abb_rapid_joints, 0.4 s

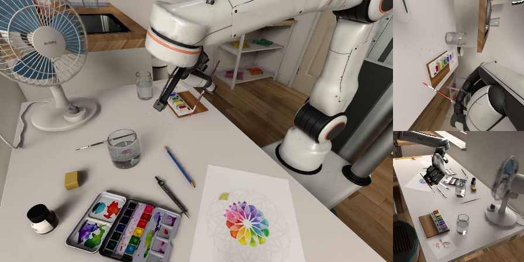R joints 6 8 97 -99 137 5, 386 -198 172, -77 -7 -64, 13 -99 -6, 0, tips 24 56 155, 27 77 156, 9 64 89, -15 61 80, -31 57 74. Torso joints 241. Base. Camera 686 247 436, -41 -66 -63, -87 48 7
MoveAbsJ [6.0,7.9,97.5,-99.1,137.0,4.6], vmax, fine, tool0;
g_MoveTo 0.0;
Set_thumb [24.0,56.0,154.9];
Set_index [26.6,77.1,156.2];
Set_middle [9.4,64.2,88.9];
Set_ring [-14.7,61.3,80.0];
Set_little [-31.5,56.6,74.5];
Set_torso [241.0];
Set_base [0.0,0.0,0.0];

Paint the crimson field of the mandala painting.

MoveAbsJ [-5.4,0.4,103.1,-88.7,131.3,20.6], vmax, fine, tool0;
Set_thumb [25.6,61.1,152.0];
Set_index [27.6,71.8,153.3];
Set_ring [-14.1,61.3,80.1];
Set_little [-30.6,56.5,74.9];
Set_base [0.0,0.1,0.0];
